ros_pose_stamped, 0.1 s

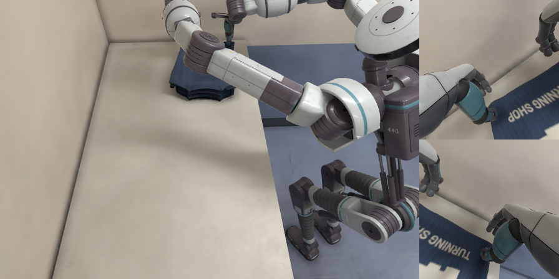R 869 137 110, -2 2 -100, 86 -52 -3, 48, tips 21 24 153, 30 92 155, 6 92 154. L 984 327 109, -3 2 -100, -86 52 4, 47, tips 21 -24 153, 30 -92 154, 6 -92 154. Base. Camera -291 885 1049, 53 -29 -79, -48 -88 0
right_pose: {position: {x: 0.8690, y: 0.1372, z: 0.1103}, orientation: {x: -0.870, y: -0.492, z: 0.007, w: 0.014}}
right_gripper: {position: 0.0479}
right_thumb: {thumb_x: 0.0214, thumb_y: 0.0238, thumb_z: 0.1534}
right_index: {index_x: 0.0300, index_y: 0.0920, index_z: 0.1549}
right_middle: {middle_x: 0.0060, middle_y: 0.0921, middle_z: 0.1541}
left_pose: {position: {x: 0.9835, y: 0.3272, z: 0.1094}, orientation: {x: 0.492, y: -0.870, z: -0.018, w: 0.008}}
left_gripper: {position: 0.0474}
left_thumb: {thumb_x: 0.0214, thumb_y: -0.0242, thumb_z: 0.1529}
left_index: {index_x: 0.0299, index_y: -0.0922, index_z: 0.1540}
left_middle: {middle_x: 0.0058, middle_y: -0.0919, middle_z: 0.1545}
base: {forward: 0.0000, left: 0.0000, turn_left: 0.000}

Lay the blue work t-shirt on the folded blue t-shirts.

right_pose: {position: {x: 0.8664, y: 0.1387, z: 0.1302}, orientation: {x: -0.870, y: -0.492, z: 0.007, w: 0.014}}
right_gripper: {position: 0.0480}
right_thumb: {thumb_x: 0.0212, thumb_y: 0.0240, thumb_z: 0.1534}
right_index: {index_x: 0.0302, index_y: 0.0922, index_z: 0.1550}
right_middle: {middle_x: 0.0060, middle_y: 0.0922, middle_z: 0.1540}
left_pose: {position: {x: 0.9800, y: 0.3291, z: 0.1294}, orientation: {x: 0.492, y: -0.870, z: -0.019, w: 0.008}}
left_gripper: {position: 0.0471}
left_thumb: {thumb_x: 0.0212, thumb_y: -0.0237, thumb_z: 0.1529}
left_index: {index_x: 0.0299, index_y: -0.0921, index_z: 0.1541}
left_middle: {middle_x: 0.0058, middle_y: -0.0926, middle_z: 0.1542}
base: {forward: 0.0000, left: -0.0001, turn_left: 0.000}
